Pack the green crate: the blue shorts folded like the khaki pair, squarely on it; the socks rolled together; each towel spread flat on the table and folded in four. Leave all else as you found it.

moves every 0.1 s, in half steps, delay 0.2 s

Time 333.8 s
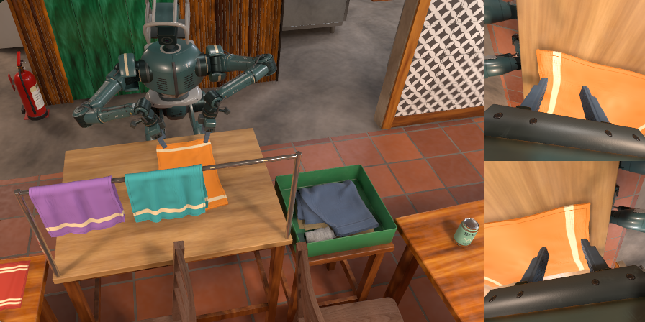C544 R420841630530595509477498597058e335812642 L464841640477597497522502403058e532774690

R517498423502500503500 L518500424502500503500
R518498417502502503500 L519500419502500503500e470516465
R519498411501500504500 L520500410502500503500e461518459
R520500406501500504500 L521500405e454522454
R522500399501500504500 L522502399503498500500e440528449
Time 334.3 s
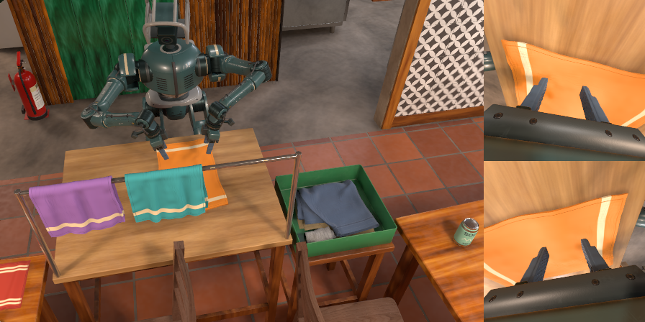C544 R425841609527596511477495597058e347810637 L469840619475597499522505403058e526779681

R523500396502500503503 L522500399504498502503e428532445
R519500411502500503500 L520500413e428530453
R514500432500502503500 L516500435e438524463
R506498464 L509500464500500500500
R502498486
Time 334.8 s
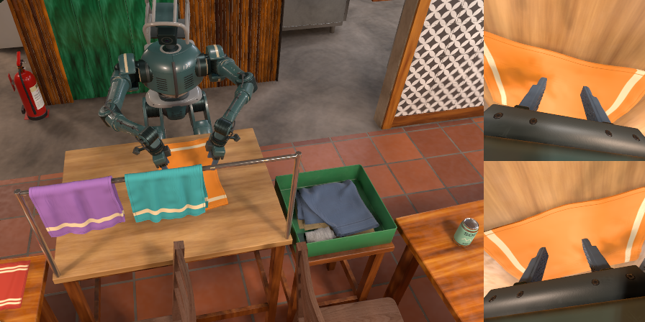C544 R430841586524596514477492597061e369803634 L475841597473596501522507403061e509786668

hold
hold
B502500500
B509500500
B523500500
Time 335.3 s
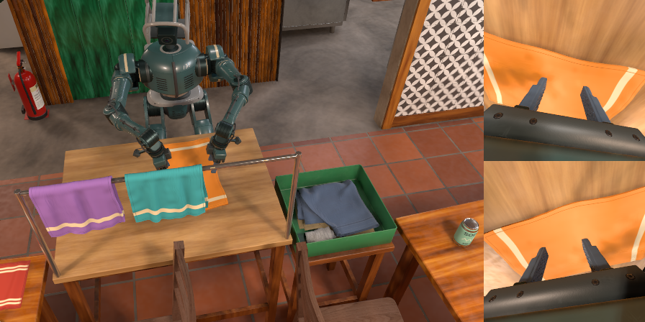C544 R431841584524596513478493597061e371802634 L475840595473596501522508403061e507787667

L500502497 B539499500
B551499501
L500502497500500500500 B558499501
L500500500 B558499500
B553499500
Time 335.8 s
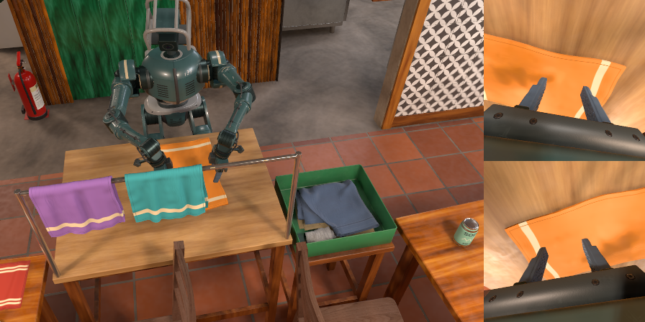C544 R435841565524596512478493597061e375802614 L480840575473596501522507403061e511787648

B542499500
B527500501
hold
hold
hold
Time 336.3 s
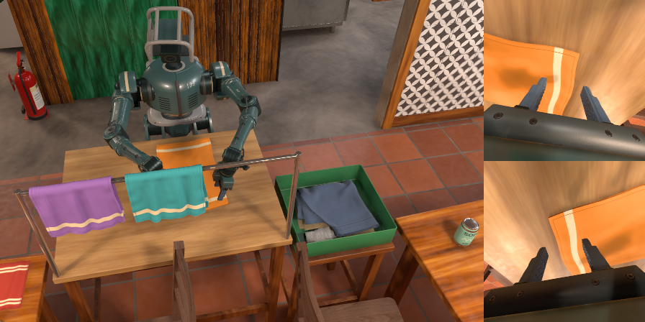C544 R440841546524596513478492597061e380802596 L484841556473596501522508403061e515787629

hold
hold
hold
R500504500500500500495 L500504500500500500495
R500522497499500506500 L504520499502500496500
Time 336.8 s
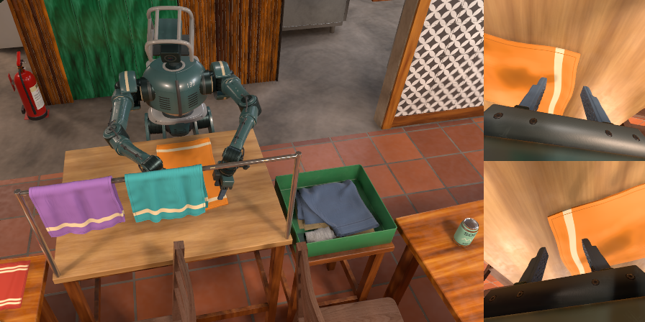C544 R439841547524596513478493597061e379802597 L484840557473596501523507403061e515787630

R504544495499498508492 L509540499501500492492
R505554494498498511500 L510552498502500489500
R505556494498498511496 L512552499502500489496
R504556495498498511500 L512550499504500488500
R504552495498498511500 L509548499503500491500
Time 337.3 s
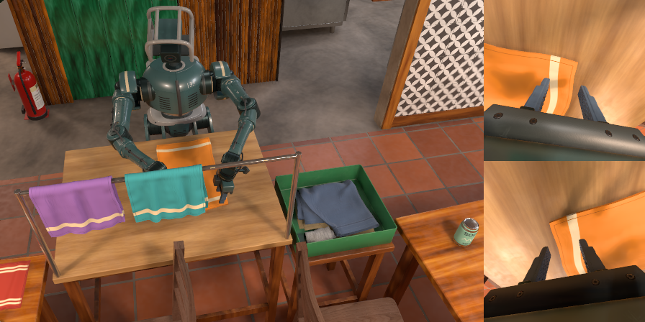C544 R440851545517598512477492597047e384805597 L486850557480598503523507403048e514791628

R502532496 L504532499503500493500
R502512499
hold
hold
hold
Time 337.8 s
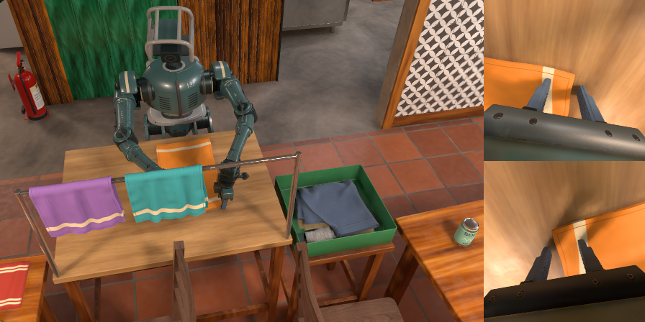C544 R441858545512599511477492597047e388808598 L487857557485599505524508403048e511795627

R500502500 L500502500
R500504500 L500504500
R500506500 L500506500
R500506500 L500508500
R500506500
R500508500
hold
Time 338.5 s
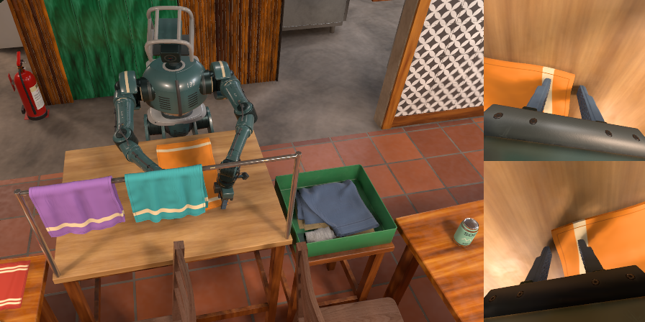C544 R441859545512599510477493597047e388808598 L487857557485599504524507403047e512795627

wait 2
R500508503503498500494 L498506501501500502495
R501508504 L498508504
R499506508503500500493 L497508507503500500489
R498506511 L498506511
R498506511503500500491 L496506512506500501491
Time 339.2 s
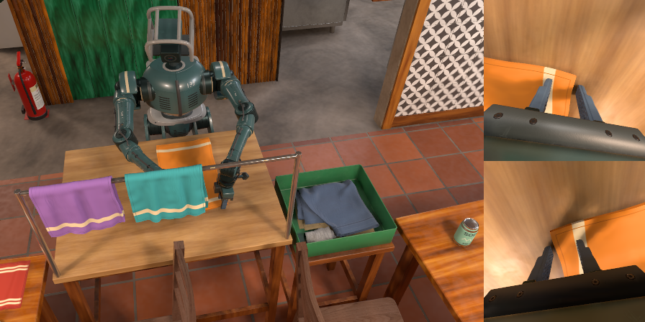C544 R441859545512599510476493597037e387808598 L487857557485599503524507403037e512795627

R498506511506500501500 L496506512
R499506508506500501495 L497504509507500503494
R499506508506500501500 L497504509507500503500
R499506508507500503493 L497504509507500503494
R498506511508500501500 L496506512508500501500
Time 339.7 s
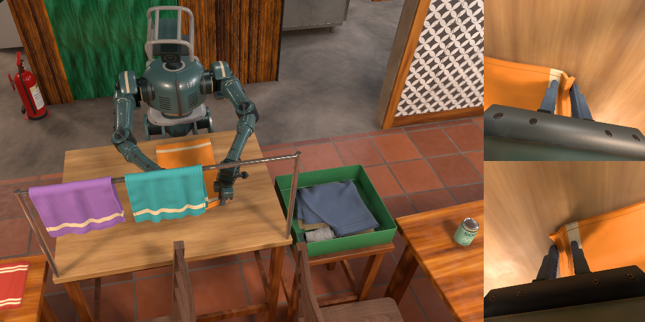C544 R440859547511599513476490597024e386809597 L487857559484599506524510403023e513795628

R499504508508500501495 L497506509508500501495
R497506509508500501500 L499506508508500501500
R499506508506500501496 L499506508506500501496
R499506508 L497506509
R499506506503500500497 L497506507503500500497
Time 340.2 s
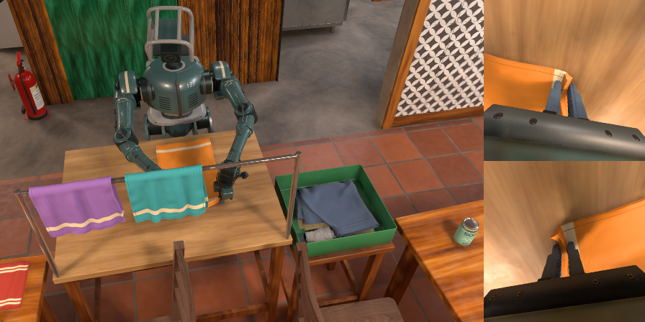C544 R440859549510598518476485596008e388809598 L487857561483598511524515404008e512796627

R499506506 L499506506
hold
L500506503
L500506503500500500500
R498506501500500500490 L500506503500500500490
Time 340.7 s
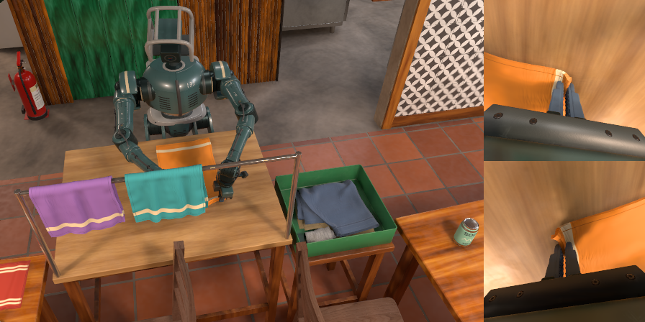C544 R440859550510598519476484596005e387809598 L486857562483598512524516404006e512795627

hold
R498508501 L500506500
hold
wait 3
R498494504 L500494503
R499478508 L499480506
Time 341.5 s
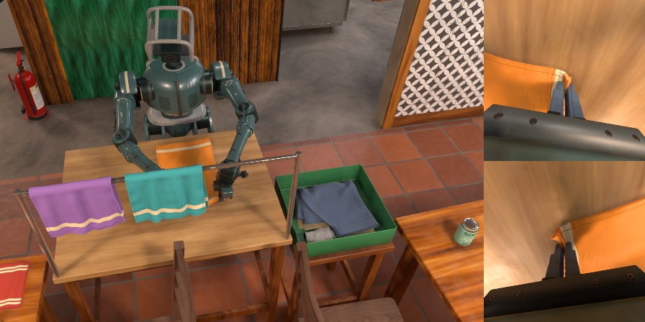C544 R440859550510598518476484596005e387809598 L486857562483598512524516404005e513795627

R498458514 L498460514497502500500
R496444522497500500500 L496444522494502499500
R493442532494500499500 L496440529494500499500
R492446537492500499500 L494444536494500499500e542450532
R493452542492500499500 L493450542492500499500e544452535
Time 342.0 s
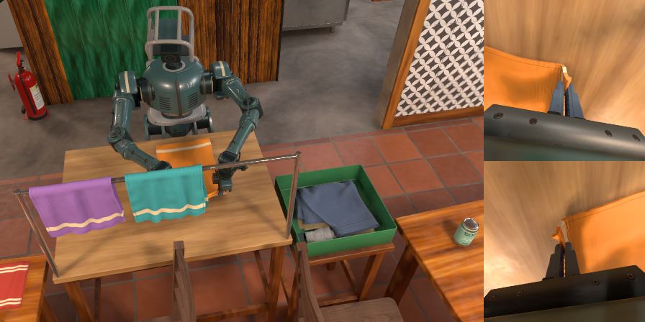C544 R439848555510598516476486596004e380807597 L485847566483598509523513404005e520788631

R492454545491500497500 L492454545489500498500
R492458547491500497500 L492460547489500498500
R490462548489500498500e452486504 L492462547488500496500
R491472543491500497500e461482503 L493472542491500497500
R493482532493500497500e468476503 L496482532493500497500
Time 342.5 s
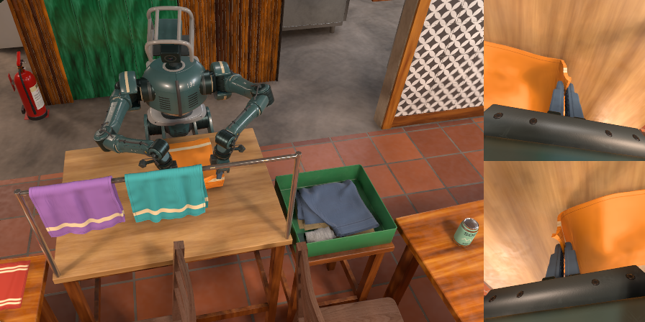C544 R436837566512599507476496597004e367805597 L483835578486599500524503403005e531777641

R497492517 L497492517497500500500
hold
hold
hold
R500502500
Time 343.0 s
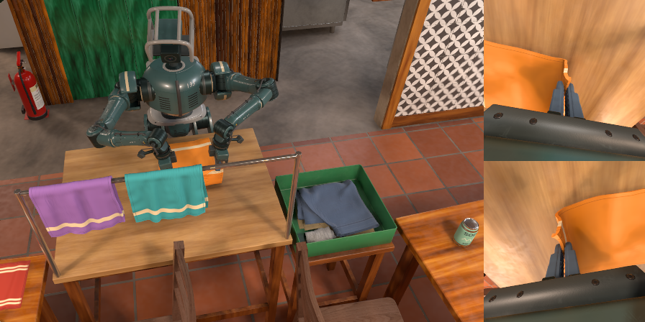C544 R435834571513599504476499597004e362802597 L482833583486599497524501403005e533775645

hold
B496500500
B486500500
B471500499
B456500498
R500496503497500500500 L500498503497500500500 B446500498
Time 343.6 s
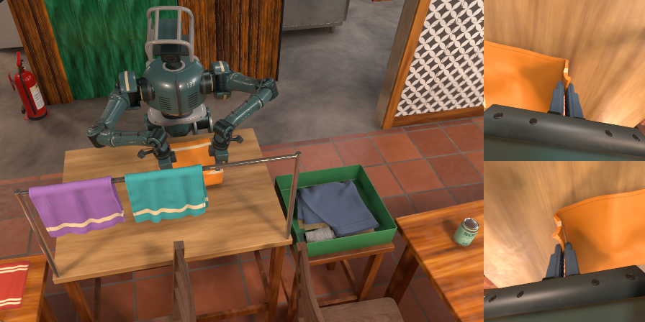C544 R434835574513599505476498597004e361802603 L481833586486599498524501403005e532775650

B442500498
B444500498
B452500498
B465500499
B482500500
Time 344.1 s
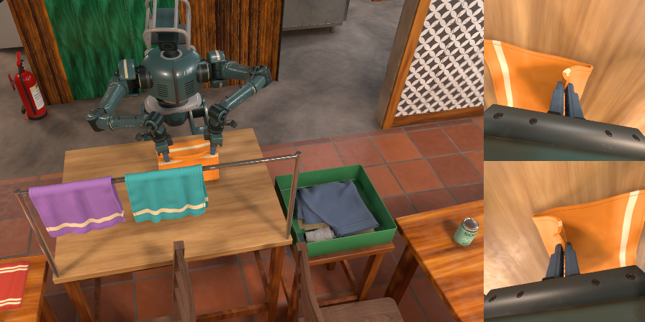C544 R427834601514599504477500597004e354802630 L474833613486599497523500403005e525775676

hold
hold
hold
hold
hold
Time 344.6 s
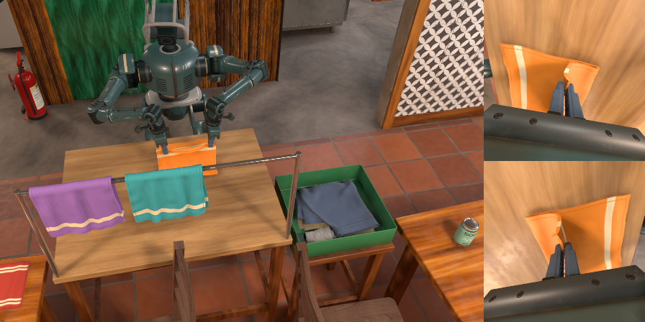C544 R426834607513599504477499597004e353802635 L472833619486599497523500403005e524775681

hold
R496500512496500498500 L496500512497500500500
R494500526493500497500 L494500526493500500500
R490500541489498495500 L491498543487500499500
R489500551487498492500 L492500552484498501500
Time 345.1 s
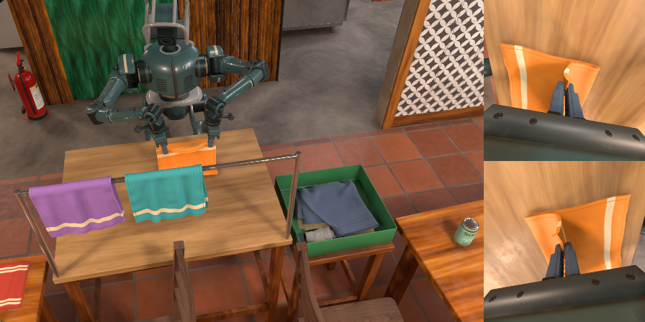C544 R425834610515599501477502597004e350802635 L471833622486599495523498403005e526775682

R489500554485498493500 L490500556484498501500
R491502553485498493500 L489502554484500499500e526486538
R491512550487498495500 L488510550484500499500e520486532
R489522547487500495500 L490520548486500498500
R489534544485500496500 L490532546485500496500
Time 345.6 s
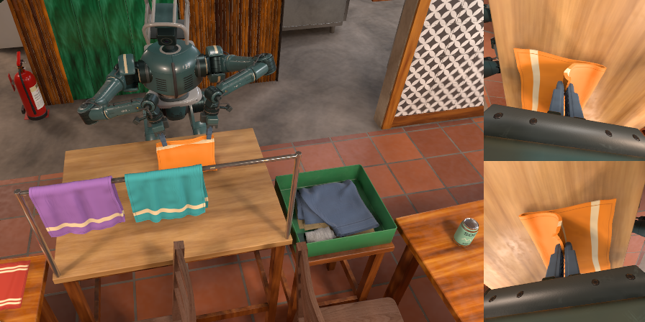C544 R422835623521597489476516596004e340805638 L469834635487597481523484404005e534772692

R491542543485500496500 L491542543485500496500
R493546539486500498500 L491546540486500498500
R492548535489500498500 L494548536488500496500
R495550531489500498500 L494548533489500498500
R493550529491500497500 L493550529489500498500e499512491
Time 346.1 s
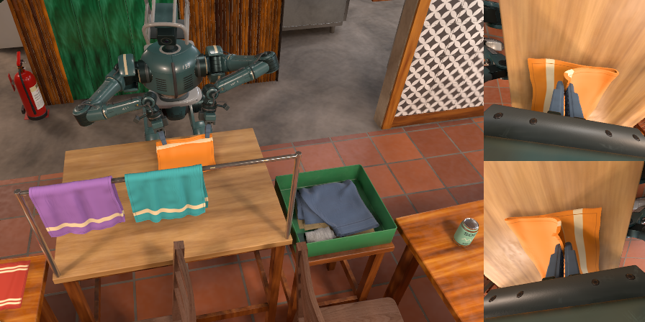C544 R420846634524594477477528593004e334811641 L466844646490595469523472407005e537774695

R496542522492500499500 L496542522492500499500
R496532515 L498532514494500499500
R499518508497500500500 L499516508497500500500
L500506503
hold
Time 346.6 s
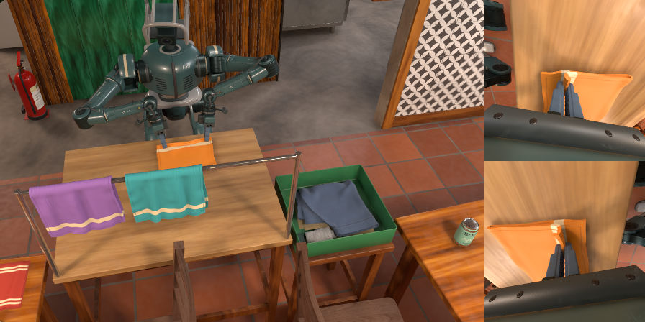C544 R418855639525593472478534591004e332816643 L465854652491593463523466409005e537777693

hold
hold
hold
R500500497 L500500497
hold
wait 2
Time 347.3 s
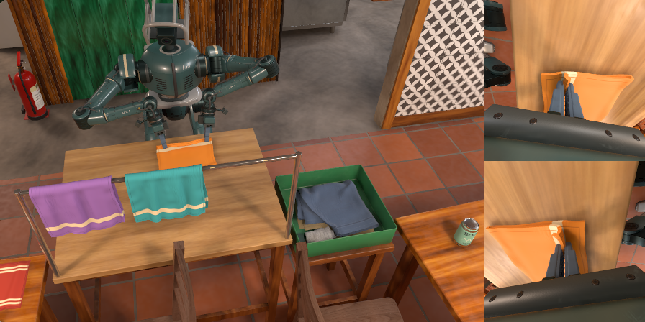C544 R419855639525593472478534591004e332816643 L465854651491593463523466409005e537777693

R500498503507500503510 L501498504506500501510
R499498508513500505525 L500498510514500502525
R495496518521500505500 L497498517521500505500
R492496527526498506532e500490497 L492496527526500506533
R490494538526500506500 L490492538526500506500
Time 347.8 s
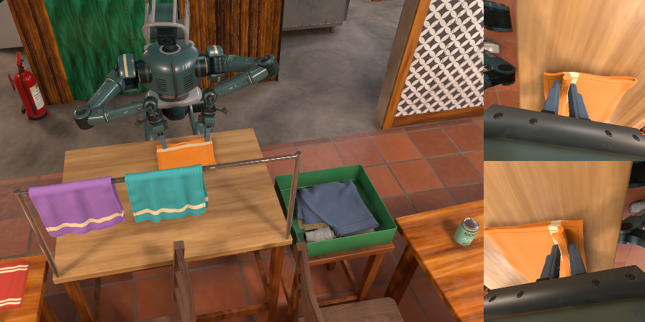C544 R418855641522595480477525594025e332816643 L465854653489595471523474406024e537777693

R489488544523500506520 L490486546523500506521
R491470543518500505500 L491470543518500505500
R493452532514500502500 L491450533514500502500
R497444519508500501500 L495442518511500502500e500472517
R499448506506500501500 L499448506
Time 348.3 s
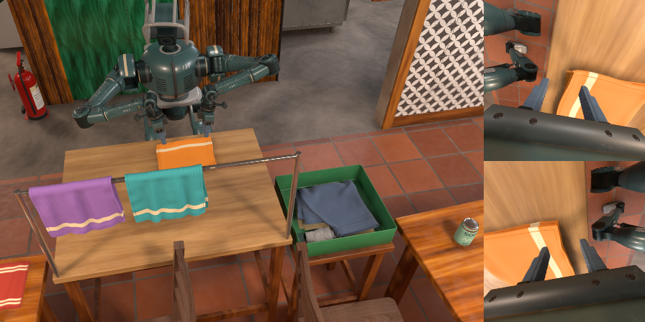C544 R416849651518598498476507597054e333812642 L462847663485598489524493403054e538775696

R500468500504500502500 L500470500
R502488499 L500490500
hold
R500500500
R500500497 L499500498
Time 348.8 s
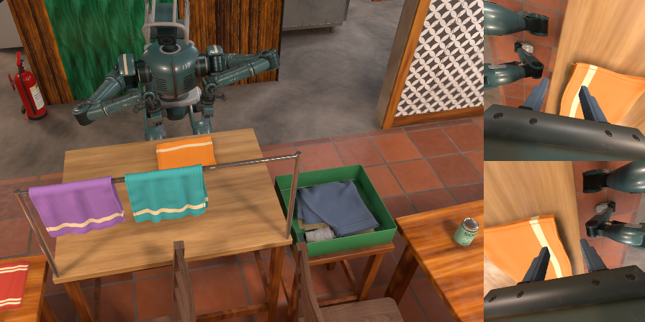C544 R416841651517598501476503597054e335808640 L462840664484598492524496403054e538771698

R502498486500492500500 L501498494500494500500
R508496473500484500500 L502496489502484499500
R516494457500476500500 L503494483503474500500
R523492445501470502500 L501492480503468500500
R528492442501466502500 L501490480502466499500
R532492444503464500500 L502492482502466499500
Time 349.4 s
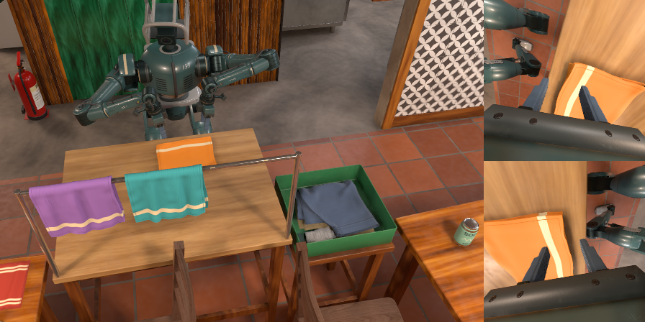C544 R418840645517598503463503593054e338808639 L462839661485599491537497407054e537771697

R532494448501464502500 L503494483502464499500e489484498
R534494454500464500500 L502494486502464499500e487482499
R534494462500466500500 L502494489502466499500e489484498
R535496466500466500503 L500496490503466500500e491488497
R535498470501466502500 L501498492502464499500
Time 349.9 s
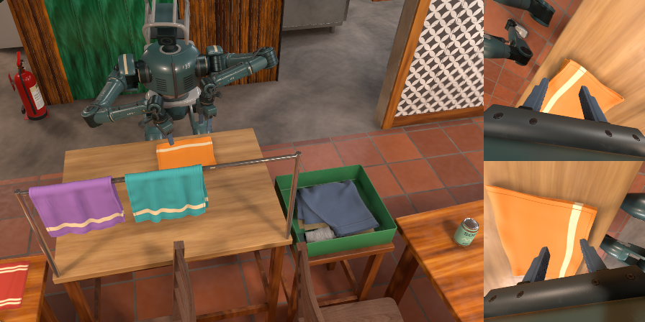C544 R426839631514598510436501577054e349807636 L463837657489599489564499423054e534767696

R536498478501464502500 L501498494502464499500
R534498486501464502500e544476494 L500498497500464500500
R536500492498464501500e538468495 L502500499500466503500
R538500495498466501500e544474496 L501502502500466503500
R543502499500466503500e555486498 L502502503500466503500
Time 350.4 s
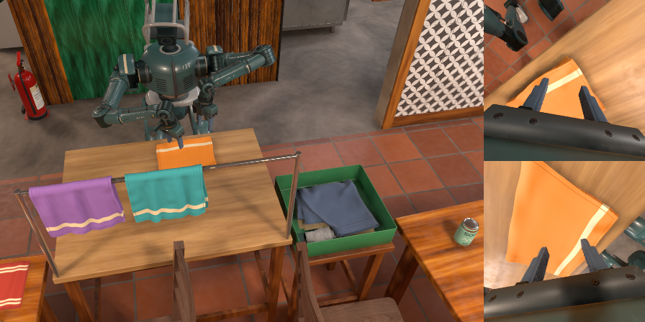C544 R436838625509598515415499553057e362802634 L463837655492599488585500447054e532764695

R547502501500466503500 L501502504500466503500
R550504502500464503500 L502504506500464503500
R553504502500464503500 L502506506500464503500
R556506503498466504500 L501504509500466503500
R559506505498466504500 L501506512500466503500e497488507
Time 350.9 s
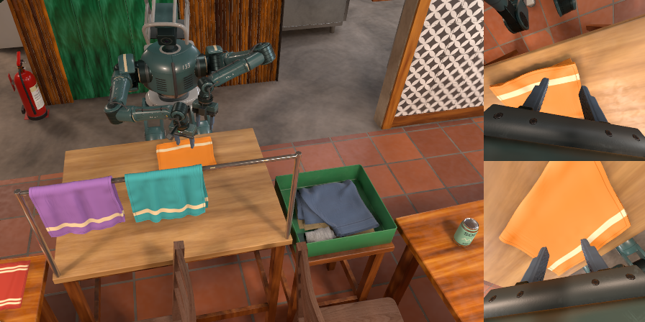C544 R447839625501599517403497523057e378800635 L464837656494599486597503477054e531762697

R563508507500466503500 L502508513500464503500e496486508
R567508509500464503500 L503508515500464503500e496488508
R566508510500466503500 L501508516500466503500e497490507
R556508510500472503500 L500508514500472503500
R539506507500480503500 L501506512500480503500
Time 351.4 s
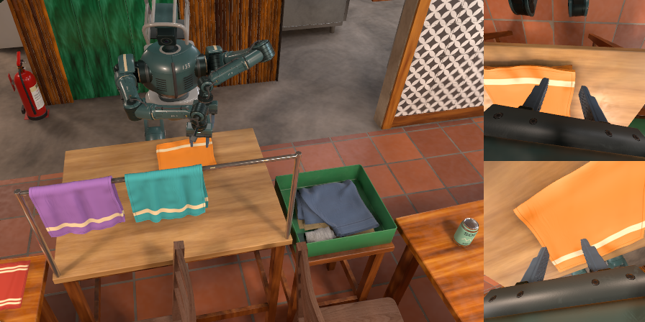C544 R464841627493599515401494492057e399798641 L464839660496599484600506508054e530759698

R521504502
L501502502500496500500
R500500500499500498500
hold
hold
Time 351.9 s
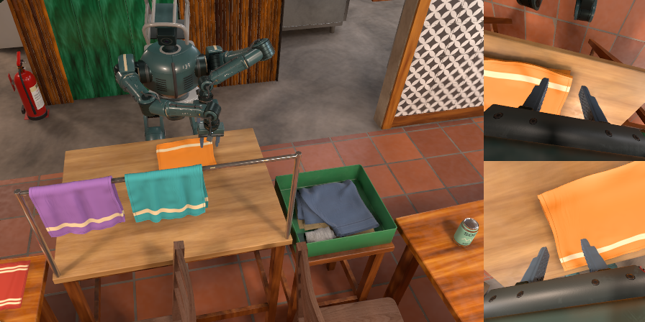C544 R471842629490598514402493480057e406797645 L464840662496599484598507521054e530759699

B502500500
B509503500
B521507500
B531510501
B530509501
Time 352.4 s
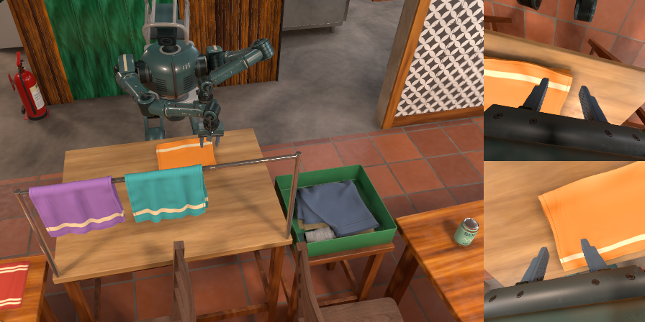C544 R472841627490599513402493480057e407797641 L465840660497599483598507521054e532759695

B518505500
hold
hold
hold
L500500500
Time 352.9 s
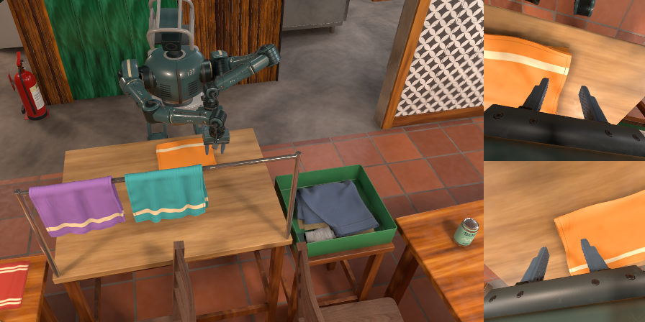C544 R477842618490599514402493480057e412797634 L470840651496599484598507521054e536759688

hold
R500500500
hold
hold
hold
R497520502498500501500 L498520501500500503500
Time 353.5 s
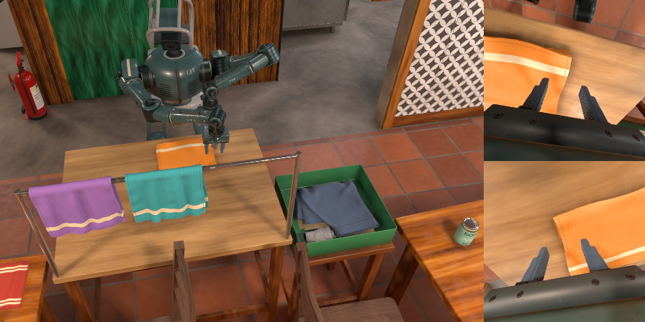C544 R477842618490599514402493480057e412797634 L470840651496599484598507521054e536759688

R496542505498500504497 L494540502501500504500
R495554506496500505500 L494552502502500506500
R495552506496500505500 L494550502499500506500
R495552506496500505500 L492550503499500506500
R495548503496500505500 L492546503499502506500e495518479
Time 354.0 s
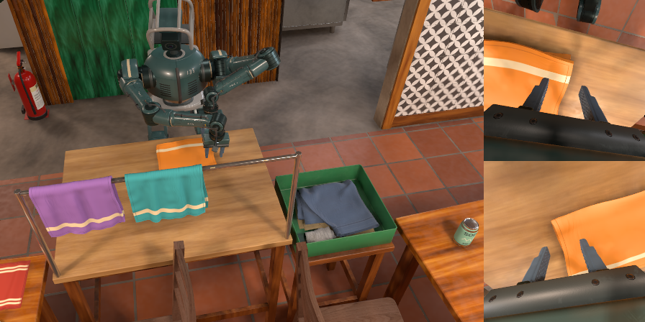C544 R476851619487599511403490480054e411802633 L469850651493598484597510521054e536763684

R498530504497498502500 L496530501
R498510501
L500500500
hold
R500500500
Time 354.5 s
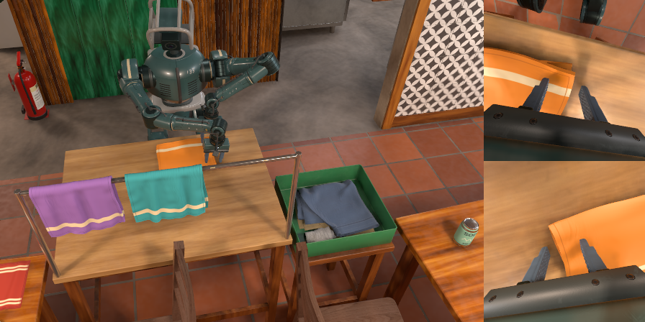C544 R475858620485598509403487479054e411806633 L468856652490598484597513520054e535766681

hold
R500500503
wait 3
R500502500
R500504500 L500502500
R498506501 L500504500
R498506501 L500506500
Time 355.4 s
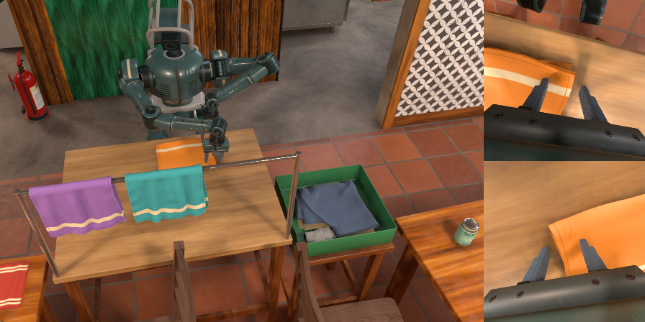C544 R475858620485598509403487479054e411806633 L468856652490598483597513520054e536766681

L499506498
hold
L500504500
L500504500
R498504501
